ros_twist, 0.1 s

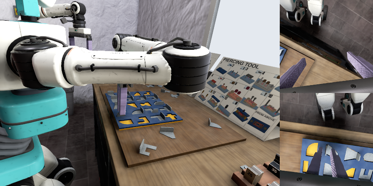R 311 -182 51, 0 0 -100, 34 94 0, 24. L 331 275 181, 0 1 -100, -31 95 0, 128. Base. Camera -11 -646 350, 62 69 -36, 76 -64 8

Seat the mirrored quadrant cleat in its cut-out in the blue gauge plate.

right_twist: {linear: {x: 0.073, y: -0.063, z: 0.046}, angular: {x: 0.00, y: -0.01, z: -0.62}}
right_gripper: {position: 0.024}
left_twist: {linear: {x: 0.000, y: 0.000, z: 0.000}, angular: {x: 0.00, y: 0.00, z: 0.00}}
left_gripper: {position: 0.128}
cmd_vel: {linear: {x: 0.000, y: 0.000}, angular: {z: 0.00}}
